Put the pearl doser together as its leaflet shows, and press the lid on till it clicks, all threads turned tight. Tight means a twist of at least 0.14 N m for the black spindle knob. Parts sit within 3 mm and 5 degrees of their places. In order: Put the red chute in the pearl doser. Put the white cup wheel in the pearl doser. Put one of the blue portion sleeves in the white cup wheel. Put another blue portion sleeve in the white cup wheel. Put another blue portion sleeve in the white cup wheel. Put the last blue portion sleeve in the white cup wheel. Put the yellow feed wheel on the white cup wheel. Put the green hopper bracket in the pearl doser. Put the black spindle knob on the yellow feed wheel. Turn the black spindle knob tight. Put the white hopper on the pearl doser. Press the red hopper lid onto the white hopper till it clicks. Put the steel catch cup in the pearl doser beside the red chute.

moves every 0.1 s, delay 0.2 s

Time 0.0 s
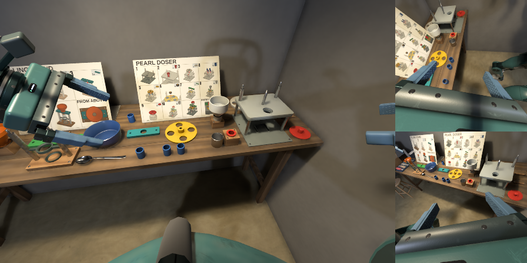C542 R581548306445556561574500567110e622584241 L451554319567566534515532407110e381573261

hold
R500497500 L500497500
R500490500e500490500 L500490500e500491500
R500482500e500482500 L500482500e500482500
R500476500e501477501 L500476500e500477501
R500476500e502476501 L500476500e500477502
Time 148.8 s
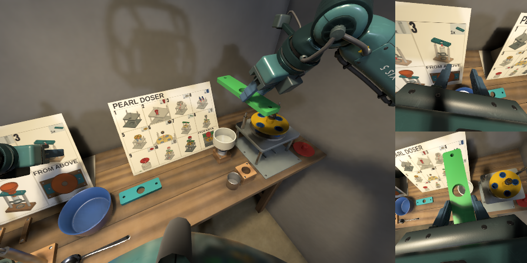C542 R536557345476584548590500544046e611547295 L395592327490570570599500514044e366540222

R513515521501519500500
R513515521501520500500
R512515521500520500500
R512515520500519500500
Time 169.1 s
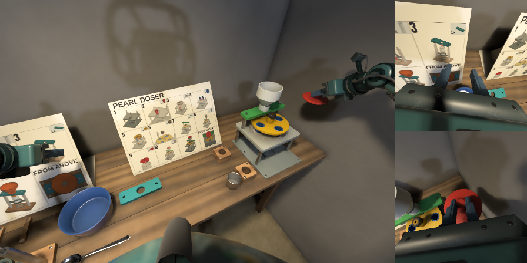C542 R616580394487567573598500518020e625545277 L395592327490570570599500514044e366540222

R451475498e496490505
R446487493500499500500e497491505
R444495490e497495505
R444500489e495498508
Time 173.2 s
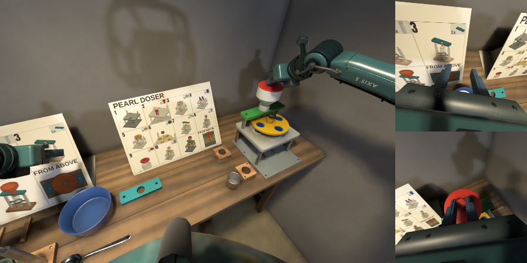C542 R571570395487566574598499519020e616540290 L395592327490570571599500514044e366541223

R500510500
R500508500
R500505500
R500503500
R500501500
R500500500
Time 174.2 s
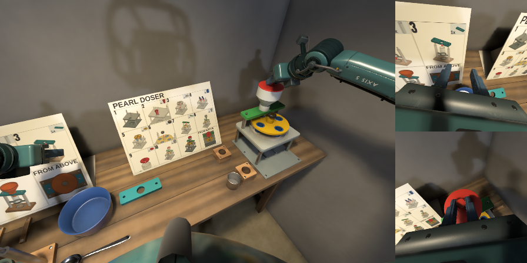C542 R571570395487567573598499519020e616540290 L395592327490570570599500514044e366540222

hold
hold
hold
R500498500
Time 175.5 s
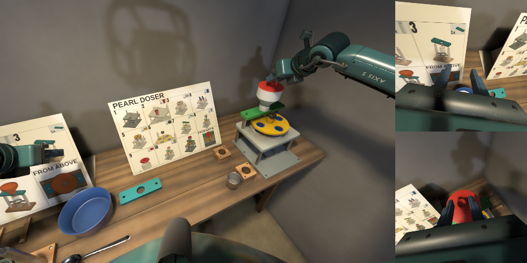C542 R570566393487567573598499518034e617539289 L395592327490570570599500514044e366540222

R458490475502507499509e491492510
R452494475502508500500e485491516
R451495476502508500504e480490520
R452499476501508500500e476494523
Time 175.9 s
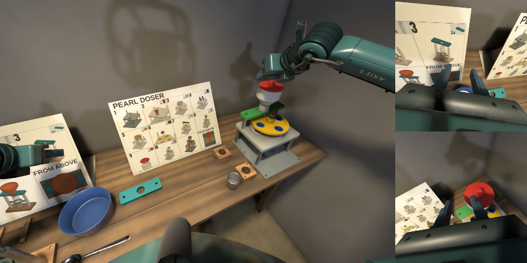C542 R556560382493565576599499510044e616537289 L395592327490570570599500514044e366541222

R452502475502508500504e471494525
R453509476502508500500e468499526
R455516477502509500504e462501527
R458525478502509500500
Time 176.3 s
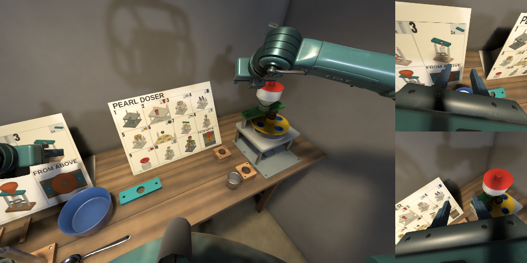C542 R536559372502562578600498498052e606533299 L395592327490570570599500514044e366541222

R461531480502508500504
R465537482502508500500
R468541483501508500504e457517517
R470543483501508500500e455509514
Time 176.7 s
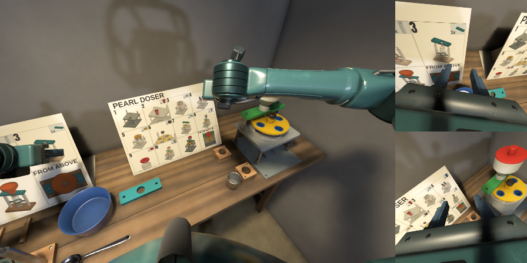C542 R519570363512560579599499486060e590536309 L395592327490570570599500514044e366540222

R470543483502508500504e453499511
R470543483502508500500e448496509
R470543484501508500503e444496505 Le500501500
R471542484501508500500e443501501
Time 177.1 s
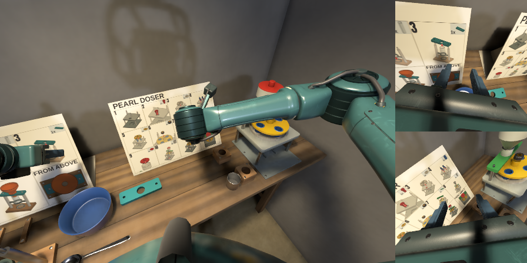C542 R506588356522557579597499474068e571539316 L395592327490570570599500514044e366540222

R471543484502507499504e445513497
R471540484502507500500e446515492
R473540484501507500500e452523489
R479529488501505500500
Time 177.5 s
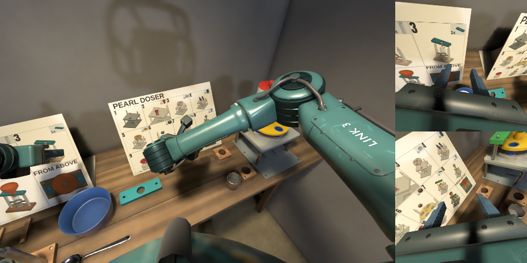C542 R494605349531554578593499464075e547541316 L395592327490570570599500514044e366540222

R487521492500503500500
R494508497
hold
R500500500
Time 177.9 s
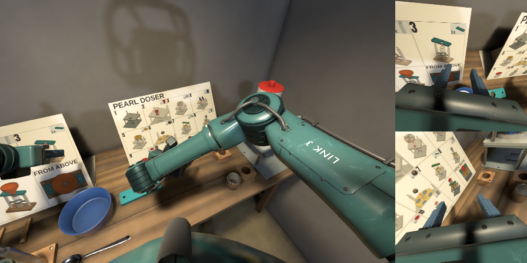C542 R486617345536553576590500457075e532550312 L395592327490570570599500514044e366541222

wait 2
B498496499
B495490498
B492484497
B489478497
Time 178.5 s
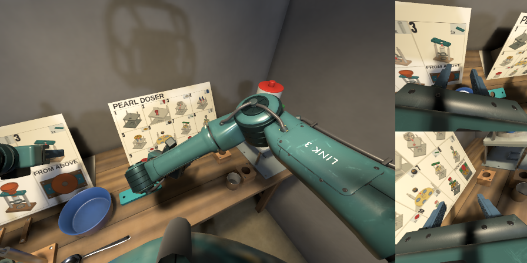C542 R486617345536553576590500457075e532550312 L395592327490570570599500514044e366541222

B486472496
B483468495
B482466494
B481465494
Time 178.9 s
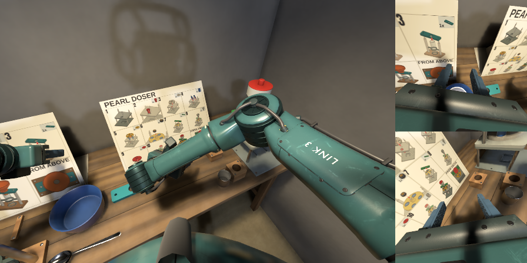C542 R486617345536553576590500457075e532550312 L395592327490570570599500514044e366541222

B481464494
B482466494
B484469495
B486473495
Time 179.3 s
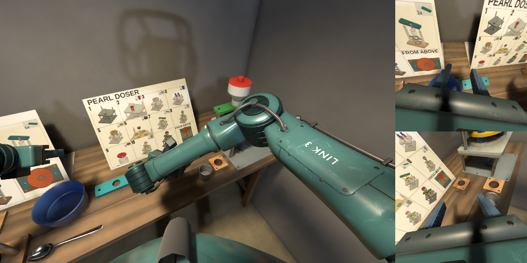C542 R486617345536553576590500457075e532550312 L395592327490570570599500514044e366541222

B489477496
B491483497
B495490499
hold
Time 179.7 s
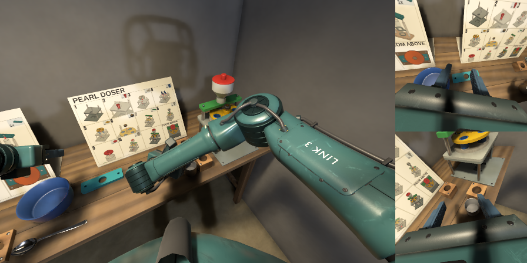C542 R486617345536553577591500457075e532550312 L395592327490570570599500514044e366541223

hold
hold
hold
hold
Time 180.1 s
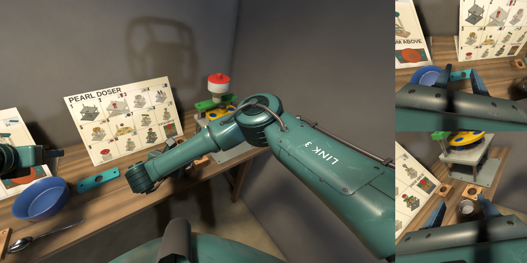C542 R486617345536553576591500458075e532550312 L395592327490570570599500514044e366541222

hold
R500507500500504500500
R501514500500509500500
R501520499500514500500
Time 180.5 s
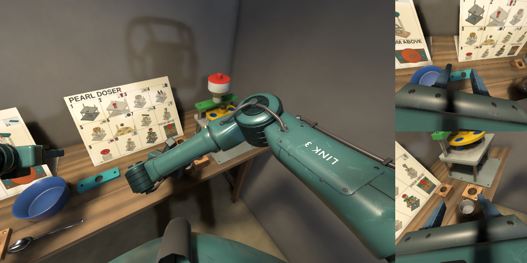C542 R486617345536553576590500457075e532550312 L395592327490570570599500514044e366541222

R501522499500516500500
R500521498500515500500
R500517498500512499500
R500510499
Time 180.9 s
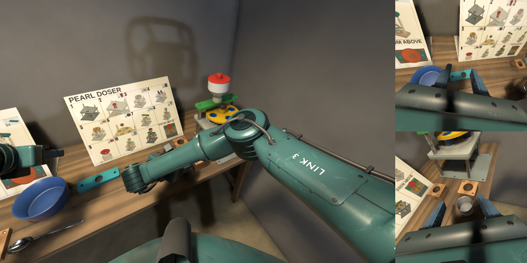C542 R487624345549553569581500442075e526558308 L395592327490570570599500514044e366541222

R500503500500502500500
hold
hold
hold
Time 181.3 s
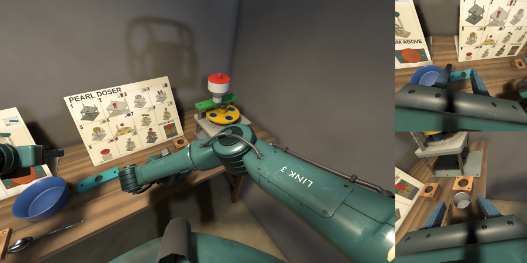C542 R487629344557553563574499433075e521563304 L395592327490570570599500514044e366541222

hold
R499500501
hold
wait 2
R502505502
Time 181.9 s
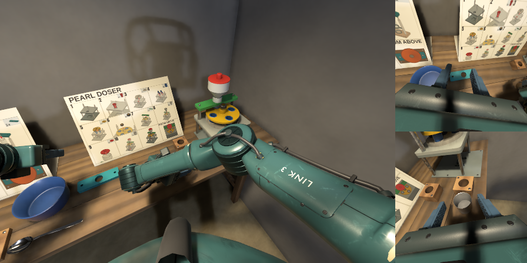C542 R486629344557553563574500433075e521563304 L395592327490570570599500514044e366541222

R505510505501499500494
R508514508
R510516509501500499492
R509517509
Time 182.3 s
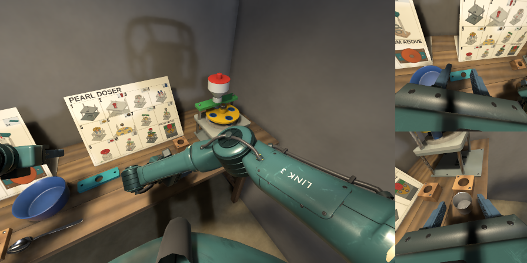C542 R488631346556553564575500434069e522564304 L395592327490570570599500514044e366541222

R506516507
R504512506
R503509504
R503505502
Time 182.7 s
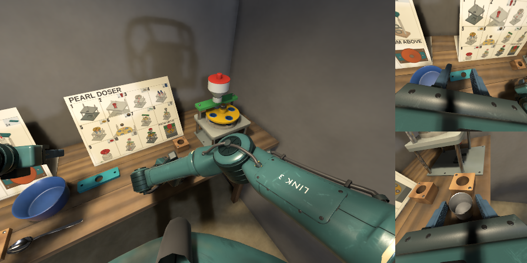C542 R491638349557552564575500433066e522568303 L395592327490570570599500514044e366541222

R501502501500500500497
R500501500
R500500500500500500475
hold
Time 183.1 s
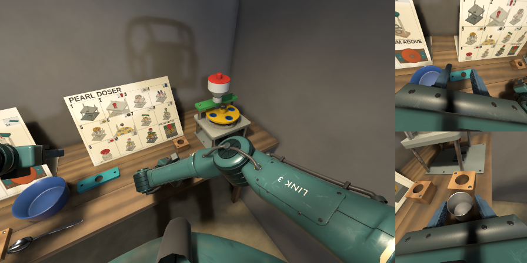C542 R492640350557552564575500434063e522570302 L395592327490570570599500514044e366541222

hold
hold
hold
hold
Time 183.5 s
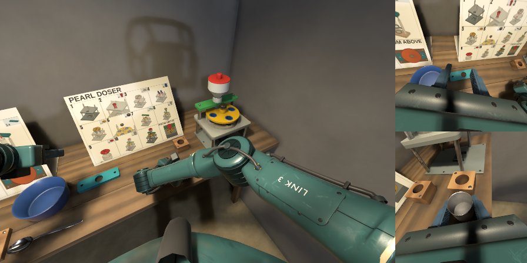C542 R492640350557552564575500434049e522570302 L395592327490570570599500514044e366541222

R499492499
R499482499
R499470499500499500500
R501463499499497500500
R507466502498492500500
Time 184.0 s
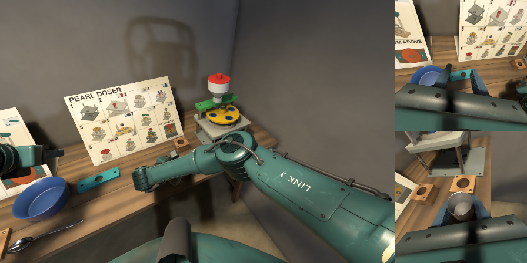C542 R491635350557552564575500434049e523568304 L395592327490570570599500514044e366541222

R512476505497486500500
R516486507497482501500
R517491508497481501500
R517493508497481500500
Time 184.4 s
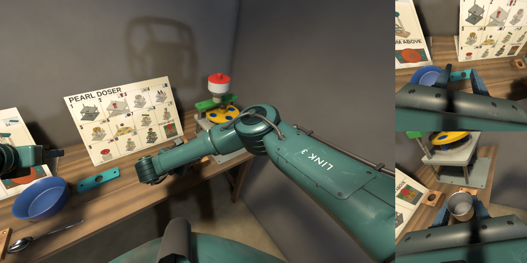C542 R495623351546554570584498446049e533556311 L395592327490570570599500514044e366541222

R517494507497481500500
R517494506497482501500
R517494506497482501500e537477503
R516494507496481501500e537477500
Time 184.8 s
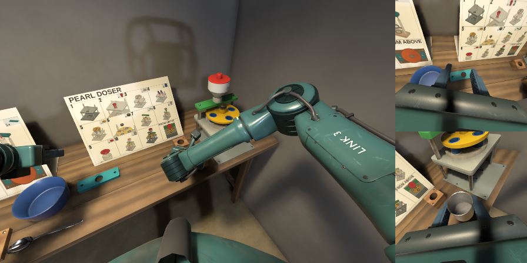C542 R502620354525558578596497471049e549547316 L395592327490570570599500514044e366541222

R516494506496481500500e538477498
R517495506497481500500 Le500501500
R517495506497481501500
R519497506497481501500e549494488
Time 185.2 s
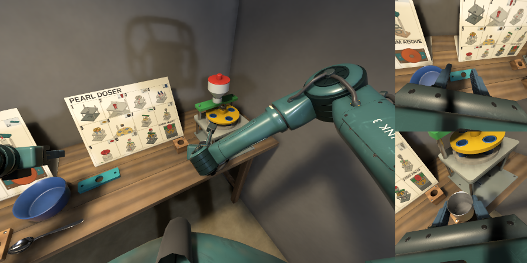C542 R509619357503562578600497498049e565539316 L395593327490570571599500514044e366541223

R520496507498481501500e553502484
R520502507499483502500e555518480
R520505508500485502500e559541471 Le500501500
R522508510501488502500e556557464
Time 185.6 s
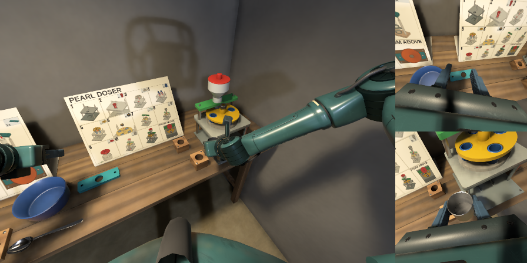C542 R517617359481565574597499526049e584535312 L395592327490570571599500514044e366541222

R524511512503491501500e544563460
R523514512504494501500e529558462
R521516512505496501500e518553464
R520517512505498502500e510547467
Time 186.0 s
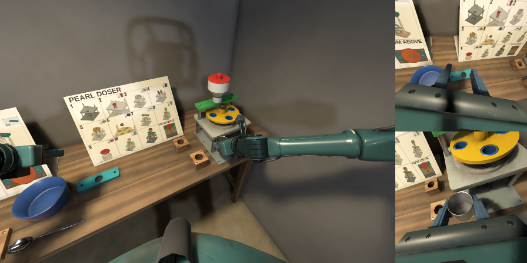C542 R525621363468564570591501541049e606555298 L395592327490570570599500514044e366541222

R521518511504498502500e505538471
R521518512504498502500e502528477
R520518512505498502500e501519483
R518517511504498502500e499516487
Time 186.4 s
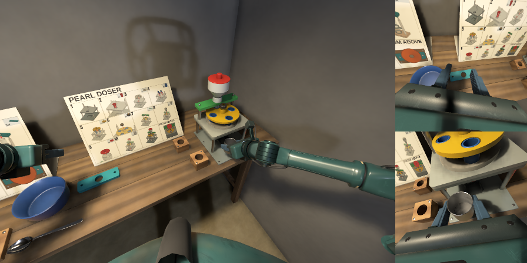C542 R534628368463559572589501545049e611574285 L395592327490570571599500514044e366541222

R516514509503499501500e499513489
R513511508503499501500e498510492
R508506505e498507495
R503503502e499505497
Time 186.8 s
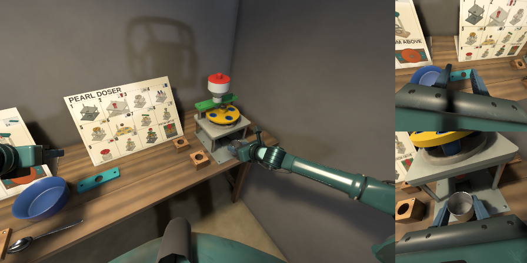C542 R541635373460554574588500547049e611581279 L395592327490570570599500514044e366541222

hold
hold
R499499500
hold
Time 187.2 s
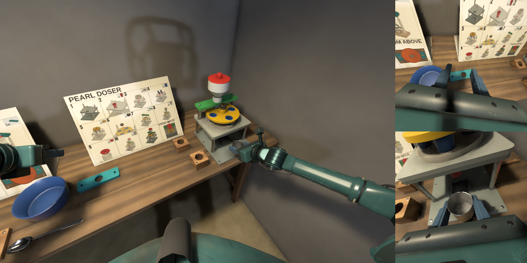C542 R543636373460553575588500547049e611583277 L395592327490570570599500514044e366541222

R499500501
R497501505
R494503510e489508505
R491504516e484511507
R490506518500500499500e482511510
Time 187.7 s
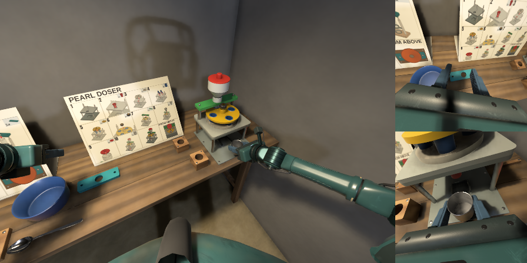C542 R542636375460553575588500547049e610583278 L395592327490570570599500514044e366541222

R490503519e483506512
R491503516e486502512
R493501514e488500512
R494501513e490499511
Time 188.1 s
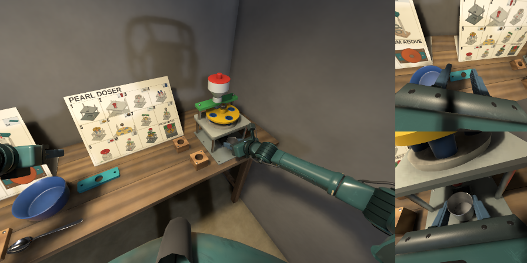C542 R538639382460553574588499548049e603587282 L395592327490570570599500514044e366541222

R493500512e490498511
R493501512e490498510
R493500512e490498510
R495500511e491498509
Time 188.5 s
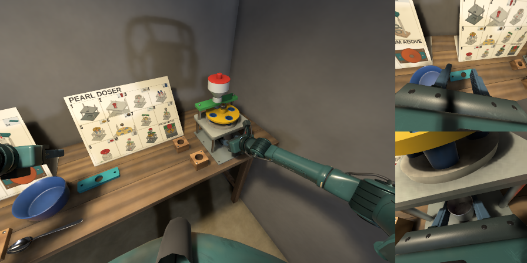C542 R534639388460553574588499548049e598587287 L395592327490570570599500514044e366541222

R496500508e493498506
R498501505e495499504
R498501502e497500502
Re499500501
